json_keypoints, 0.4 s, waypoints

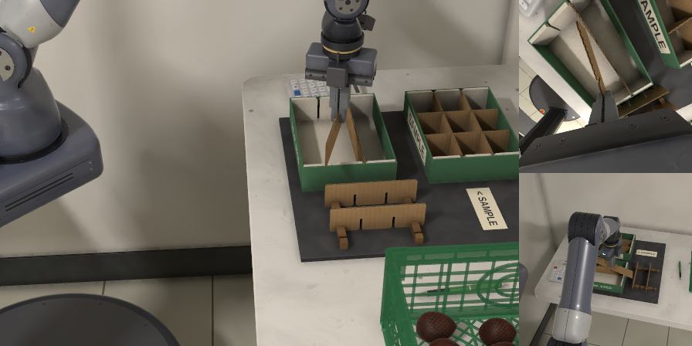R 475 -351 864, -1 0 -100, 52 -85 -1, 2. Camera -468 -1176 1659, 54 59 -59, 72 -69 -2
{"arm": {"points": [476.2, -351.4, 983.7, 469.3, -341.7, 863.8, 480.8, -360.5, 863.6]}}

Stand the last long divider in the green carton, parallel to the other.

{"arm": {"points": [495.0, -307.6, 971.6, 486.5, -299.9, 851.7, 501.8, -312.9, 851.5]}}
